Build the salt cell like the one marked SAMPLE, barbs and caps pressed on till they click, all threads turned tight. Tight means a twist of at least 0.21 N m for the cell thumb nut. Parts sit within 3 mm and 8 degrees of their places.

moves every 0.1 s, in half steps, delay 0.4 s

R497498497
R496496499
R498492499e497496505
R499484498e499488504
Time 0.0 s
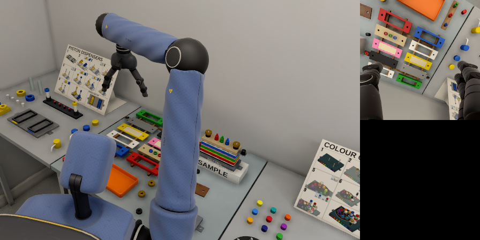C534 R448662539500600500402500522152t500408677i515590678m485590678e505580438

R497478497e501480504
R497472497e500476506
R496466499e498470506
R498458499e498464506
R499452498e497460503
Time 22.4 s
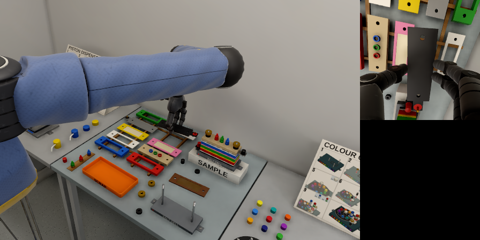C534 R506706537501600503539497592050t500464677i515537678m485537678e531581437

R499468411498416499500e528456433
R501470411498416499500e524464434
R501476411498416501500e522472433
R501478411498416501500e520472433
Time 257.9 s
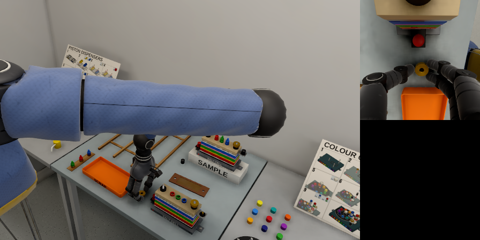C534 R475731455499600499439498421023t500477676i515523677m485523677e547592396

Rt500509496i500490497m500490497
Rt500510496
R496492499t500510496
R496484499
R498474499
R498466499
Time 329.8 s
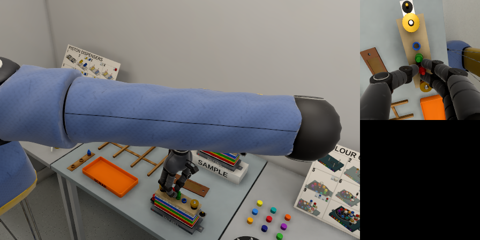C534 R505705436495600495423493436002t500487676i515511678m485511678e553573356

hold
Rt500499500
Ri500502500m500502500
hold
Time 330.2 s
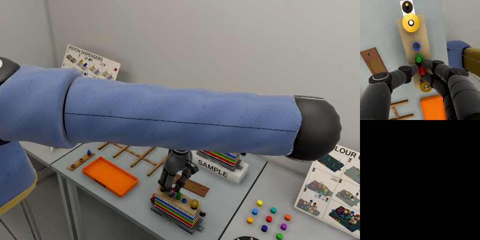C534 R505706436495600495423493436006t500485676i515513678m485513678e553573356

hold
hold
Rt500499500
hold
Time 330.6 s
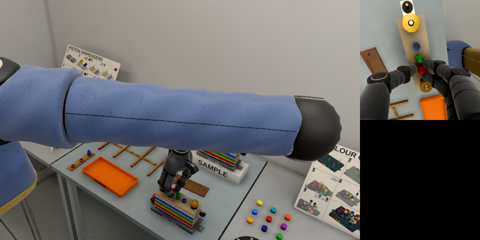C534 R505706436495600495423493436011t500483676i515516678m485516678e553573356

hold
R496478501e502488492
R491458504t500496500i500504500m500504500e500478494
R470450521500498500500t500493500i500507500m500507500
R444454539
R426466559498496499500e499486591
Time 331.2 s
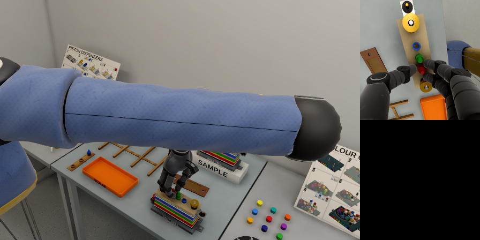C534 R505706436495600495423493436012t500482676i515517678m485516678e553573356

R416482567m500502500e494492608
R412492567500494500500e489498611
R412496566500494500500e486504608
R411500563500494500500e478508614
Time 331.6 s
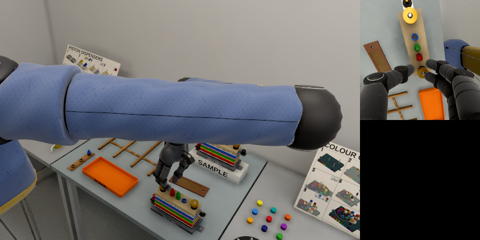C534 R500697441495600495424493436023t500476676i515522678m485522678e554569361

R411508563500494500500e475516609
R412508566502492501500e470514606
R412508566501492502500e464514602
R412510566501494502500
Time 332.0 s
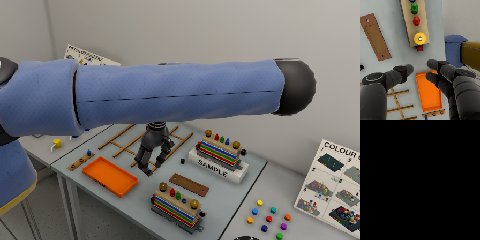C534 R482694455496600494426493433026t500475676i515524678m485524678e551567387

R414514566502494501500
R412516566502494501500e448520600
R413518564500492500500e443518599
R412518566502492501500e440524592
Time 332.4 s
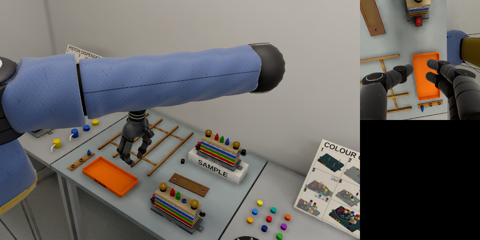C534 R464697469496600494430493429026t500475676i515524678m485524678e543569412

R415520564502494501500e440524583
R415526562502494501500
R417528563502494501500
R417530563502494501500
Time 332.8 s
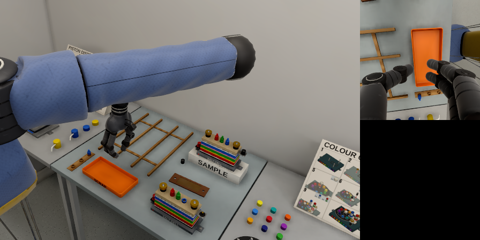C534 R446701484496600494434492426026t500475676i515524678m485524678e532574436

R420536559
R425540555502498501500e430534562
R436544547
R456540532
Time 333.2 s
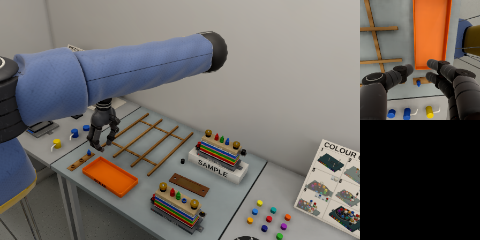C534 R428706498496600494437492423026t500475676i515524678m485524678e517579454

R475534516
R488520505
hold
hold
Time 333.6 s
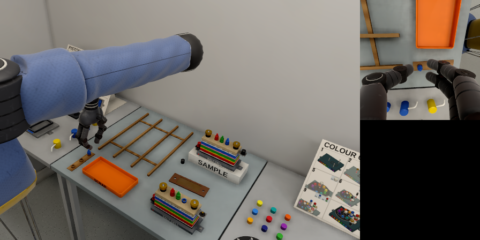C534 R413715510496600494439492421026t500475676i515524678m485524678e502587468

hold
R496510499
R496522499
R496530499
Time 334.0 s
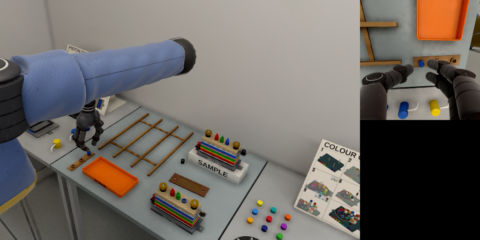C534 R410720512495600494439492421026t500475676i515524678m485524678e499591470

R498530499
R498526499
R498516499
R496508499
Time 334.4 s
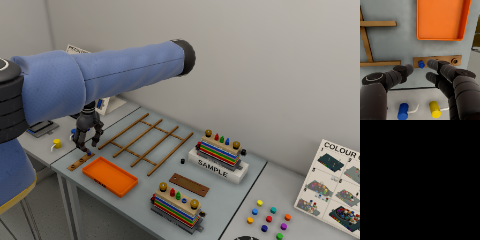C534 R410723512495600494439493421026t500475676i515524678m485524678e498593470

hold
hold
Rt500503500i500495499m500496500
Rt500504500i500494500m500495500
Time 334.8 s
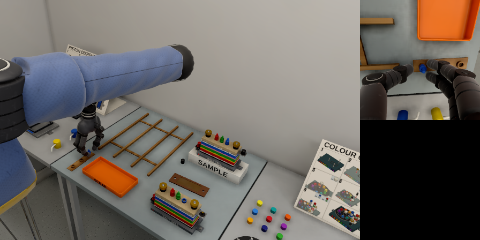C534 R410728512495600494439493421026t500475676i515524678m485524678e498596470

Rt500504500m500495500
Rt500499500i500499500m500499500
Rt500503499i500497499m500497499
Rt500503500i500499500m500498500
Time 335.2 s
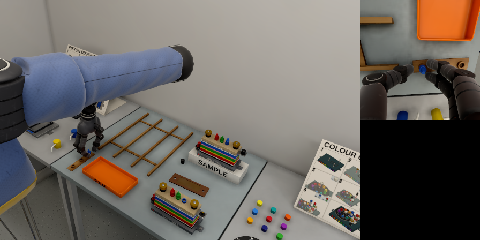C534 R410729512495600494439493421023t500476676i515522678m485522678e498597470

Rt500502500i500498500
Rt500502499i500497499m500498499
Rt500502501i500497500m500497500
Rt500503501i500495500m500496500
Rt500503501
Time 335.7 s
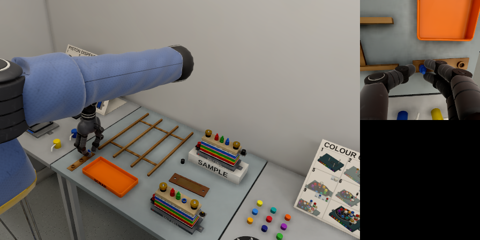C534 R410729512495600494439493421015t500480676i515517678m485518678e498597470

Rt500505500i500495500m500496500
Rt500505500i500495500m500496500
Rt500500499i500495500m500500501
Rt500502499i500499499m500498499
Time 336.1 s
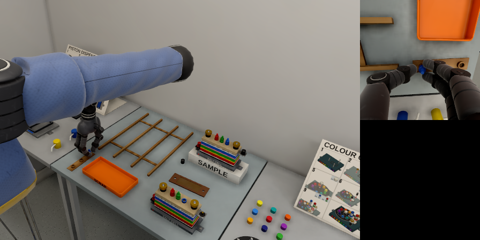C534 R410729512495600494439493421009t500483677i515514678m485515678e498597470

Rt500505498i500498498m500497498
R498498499t500504499i500500499
R498490499t500504499i500498499m500498499
R498480499t500503499
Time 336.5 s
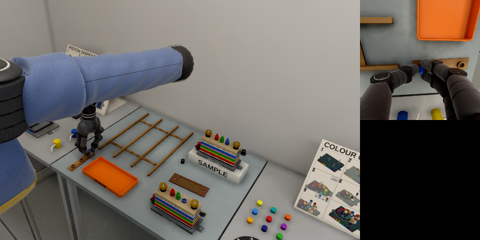C534 R410729512495600494439493421004t500485677i515510679m485513679e498597470

R498470499
R498464499
R498466501
R496472499
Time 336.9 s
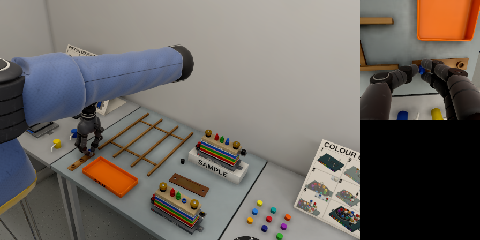C534 R410728512495600494439493421003t500486677i515511678m485513678e498596470

R496484499
hold
Rm500497499
hold
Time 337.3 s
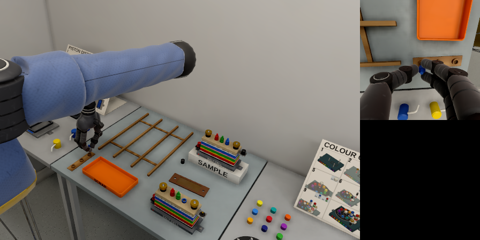C534 R410722512495600495439493421003t500486677i515511678m485513678e499593470

R499496498i500497499
R504482493
R514466485t500504499e520470489
R535454470501498498500
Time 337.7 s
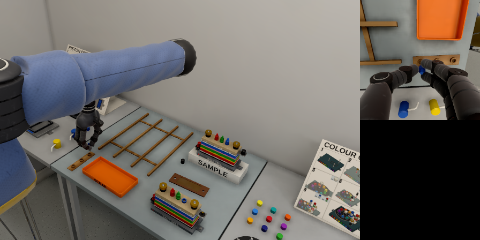C534 R410720512495600494439493421003t500486677i515511678m485513678e499591470

R554452454
R569454444501496498500m500496499
R576458440501496498500
R579464436501494498500
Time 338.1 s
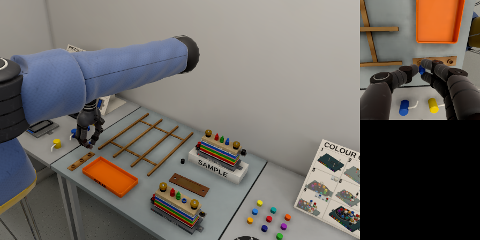C534 R412716510496600495439493421003t500486677i515511678m485513678e501588468

R579468436501494498500e571466422
R580472434501492498500e570466415
R579472436501492498500e564468414
R580476434501492496500
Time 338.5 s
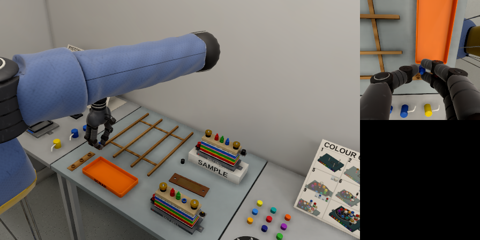C534 R428707498497600496441495419003t500486677i515511678m485513678e515580457

R582476435503492497500
R580480432502492499500
R582478433502492499500e552478390
R582480435501492496500
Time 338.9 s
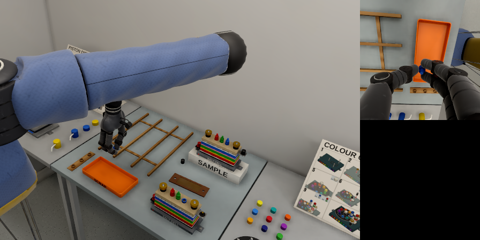C534 R445701484498600498446497416003t500486677i515511678m485513678e529573439

R580484434501492496500
R580486434503492497500
R582486435503492497500e536490367
R582488433502492499500e529488361
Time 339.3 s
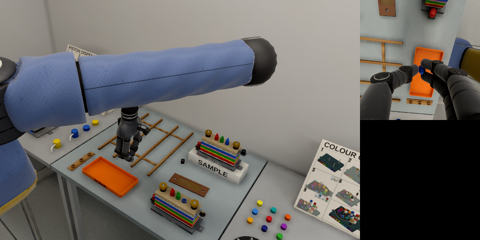C534 R463696470500600500451500413003t500486677i515511678m485513678e542568417

R580490432502494499500
R582492433503494497500
R582496433501494496500
R584500433501494498500e500508359
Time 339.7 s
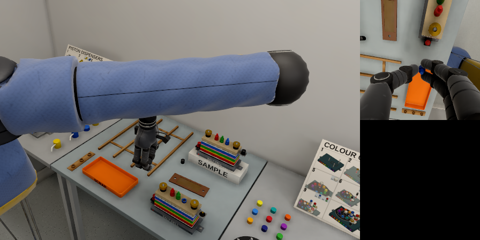C534 R481694456501600502456502410003t500486677i515511678m485513678e550566390

R579506436502496499500e493506372
R574516441
R559526451501498498500
R535534470
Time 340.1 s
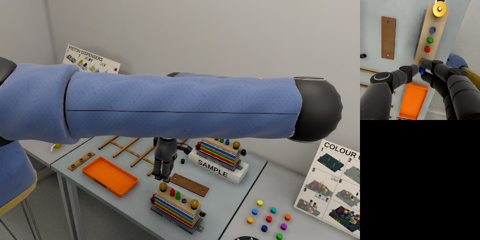C534 R499693441502600504461504408003t500486677i515511678m485513678e553566360

R515532490
R501522498
R496510499
R496502499
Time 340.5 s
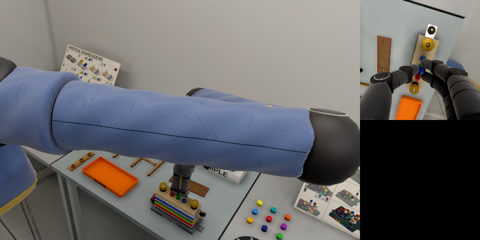C534 R514698429502600505463505407003t500486677i515511678m485513678e552568337

hold
hold
hold
hold
